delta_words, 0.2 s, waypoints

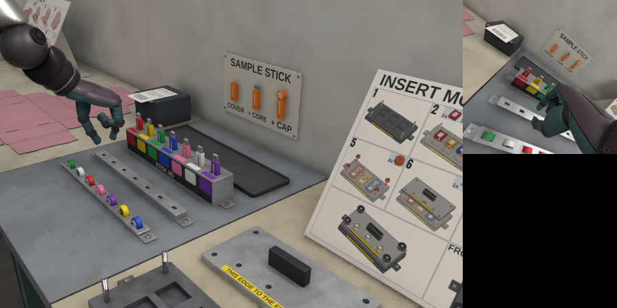R -256 359 858, 5 100 4, 83 -6 56, 8, tips 15 31 124, 16 63 126, 6 44 74, -10 40 66, -21 39 60. Base. Camera 447, 0 42 91, 100 -1 0

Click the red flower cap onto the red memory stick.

R left 19 down 37 near 50 tipnear 1 ccw 1 open 1t500500500i500500500m500500500r500500500l500500500 B500500500
